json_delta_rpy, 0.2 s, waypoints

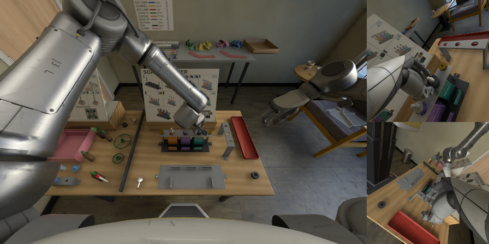R 473 -384 273, 0 0 -100, -10 99 0, 28, tips 15 29 134, 25 72 135, 7 73 135, -11 43 71. L 524 -75 146, 2 3 -100, -85 53 0, 13, tips 16 -35 133, 25 -75 136, 6 -54 129, -11 -46 60. Base. Head 0 50. Camera 133 -2 685, 64 0 -77, 0 -100 0

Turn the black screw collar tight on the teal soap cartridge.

{"right": {"position": {"x": 0.1, "y": -0.4, "z": -0.1}, "thumb": {"thumb_x": -0.2, "thumb_y": 0.0, "thumb_z": 0.0}, "index": {"index_x": 0.0, "index_y": 0.3, "index_z": 0.0}, "middle": {"middle_x": 0.0, "middle_y": -0.2, "middle_z": 0.1}, "ring": {"ring_x": 0.0, "ring_y": 0.3, "ring_z": -0.1}}, "left": {"position": {"x": 0.3, "y": 0.0, "z": 0.2}, "rotation": {"roll": 0.1, "pitch": 0.0, "yaw": 0.1}, "grip": 0.00, "thumb": {"thumb_x": 4.0, "thumb_y": -32.8, "thumb_z": -14.0}, "index": {"index_x": -3.1, "index_y": 29.0, "index_z": -8.9}, "middle": {"middle_x": 0.0, "middle_y": 0.8, "middle_z": 0.4}, "ring": {"ring_x": 0.0, "ring_y": 0.6, "ring_z": 0.2}}, "base": {"forward": 0.0, "left": -0.1, "turn_left": 0.0}, "head": {"pan": 0.1, "tilt": 0.0}}
